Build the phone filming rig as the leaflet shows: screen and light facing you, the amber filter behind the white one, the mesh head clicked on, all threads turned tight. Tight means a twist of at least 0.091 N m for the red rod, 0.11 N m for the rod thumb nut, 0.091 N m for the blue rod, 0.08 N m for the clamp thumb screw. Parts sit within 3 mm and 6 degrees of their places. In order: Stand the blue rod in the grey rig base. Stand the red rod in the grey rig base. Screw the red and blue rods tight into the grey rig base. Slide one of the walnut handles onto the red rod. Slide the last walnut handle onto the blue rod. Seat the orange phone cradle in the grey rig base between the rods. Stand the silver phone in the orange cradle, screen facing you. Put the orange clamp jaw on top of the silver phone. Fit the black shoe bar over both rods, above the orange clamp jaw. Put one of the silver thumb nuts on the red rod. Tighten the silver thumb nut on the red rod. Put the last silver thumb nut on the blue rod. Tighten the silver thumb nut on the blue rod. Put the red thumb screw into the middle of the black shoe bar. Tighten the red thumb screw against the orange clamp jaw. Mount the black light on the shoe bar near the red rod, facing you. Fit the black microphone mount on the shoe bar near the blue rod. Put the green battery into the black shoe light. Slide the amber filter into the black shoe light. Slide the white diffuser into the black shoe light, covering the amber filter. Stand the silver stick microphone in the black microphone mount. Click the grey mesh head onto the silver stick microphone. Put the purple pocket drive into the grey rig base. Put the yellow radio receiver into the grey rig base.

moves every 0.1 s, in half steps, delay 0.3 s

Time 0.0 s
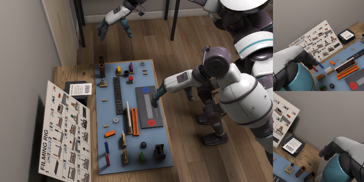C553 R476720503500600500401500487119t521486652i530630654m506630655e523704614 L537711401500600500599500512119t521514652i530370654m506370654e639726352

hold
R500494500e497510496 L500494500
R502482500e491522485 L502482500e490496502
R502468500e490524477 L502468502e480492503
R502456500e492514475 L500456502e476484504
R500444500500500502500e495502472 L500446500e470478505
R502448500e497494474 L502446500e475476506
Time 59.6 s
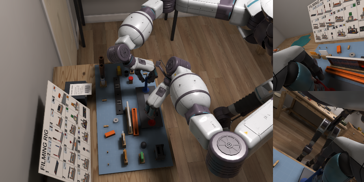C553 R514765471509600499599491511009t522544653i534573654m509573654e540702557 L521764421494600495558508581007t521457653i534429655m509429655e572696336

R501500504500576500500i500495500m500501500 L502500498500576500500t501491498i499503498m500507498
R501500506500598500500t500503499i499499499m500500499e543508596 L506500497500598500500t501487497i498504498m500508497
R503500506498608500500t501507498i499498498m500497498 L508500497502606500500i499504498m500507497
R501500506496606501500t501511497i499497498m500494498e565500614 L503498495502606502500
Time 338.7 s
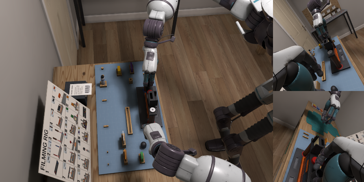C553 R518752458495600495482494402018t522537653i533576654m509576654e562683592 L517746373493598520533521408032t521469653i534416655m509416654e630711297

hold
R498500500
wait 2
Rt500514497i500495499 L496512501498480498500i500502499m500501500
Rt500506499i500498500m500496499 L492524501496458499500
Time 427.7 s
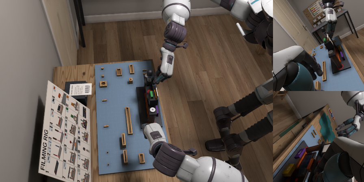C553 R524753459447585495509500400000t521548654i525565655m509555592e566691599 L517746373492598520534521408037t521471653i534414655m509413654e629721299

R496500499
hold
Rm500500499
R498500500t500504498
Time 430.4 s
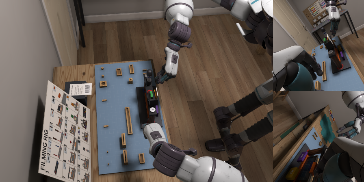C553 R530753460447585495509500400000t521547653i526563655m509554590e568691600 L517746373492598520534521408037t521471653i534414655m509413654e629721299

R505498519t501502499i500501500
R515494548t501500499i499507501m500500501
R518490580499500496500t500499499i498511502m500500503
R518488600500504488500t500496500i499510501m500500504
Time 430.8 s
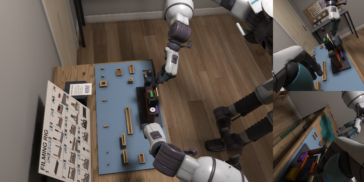C553 R530753460447585495509500400000t520547653i526563655m509554590e568691600 L517746373492598520534521408037t521471653i534414655m509413654e629721299

R508490612500508480500t500492500i498512500e600492572
R496492612503514471500t500490501i498515501
R485492612502516465500t500490500i498514499
R481494613501518459500t501490500i499512499
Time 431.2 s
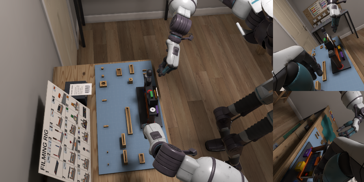C553 R533752474450586496508500400000t521546653i525567656m509554592e582691612 L517746373492598520534521408037t521471653i534414655m509413654e629721299

R479494613499520458500t501489500i499510499
R479496611499520458500t500489500i498510499
R481498597500516464500t500489500i498511499
R485498576499512472500t500489500i499511500
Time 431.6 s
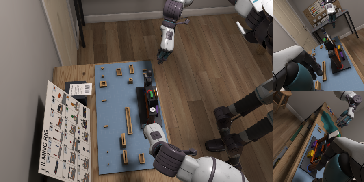C553 R532750501475597500496499400017t521532653i523584655m509554593e603692624 L517746373492598520534521408037t521471653i534414655m509413654e629721299

R490498546499508482500t501489500i500510500
R494498521t500490500i500509500
hold
Rt500497500
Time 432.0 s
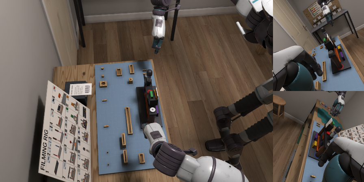C553 R530750518496600500486499401035t521520653i521596655m509554593e609694627 L517746373492598520534521408037t521471653i534414655m509413654e629721299

hold
hold
hold
hold
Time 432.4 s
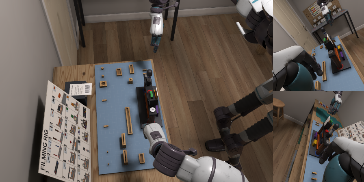C553 R529750521499600499484499401049t521511653i521605655m509554593e609694627 L517746373492598520534521408037t521471653i534414655m509413654e629721299

hold
hold
hold
hold
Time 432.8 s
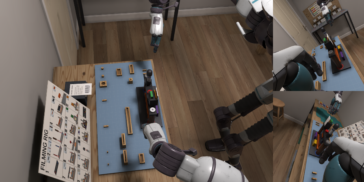C553 R529750521499600500484500401049t521510653i521605655m509554593e609694627 L517746373492598520534521408037t521471653i534414655m509413654e629721299

hold
hold
hold
hold
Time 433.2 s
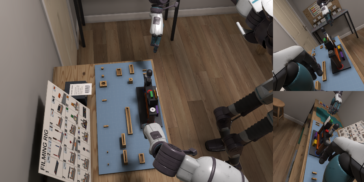C553 R529750521499600500484500401049t521510653i521605655m509554593e609694627 L517746373492598520534521408037t521471653i534414655m509413654e629721299

done
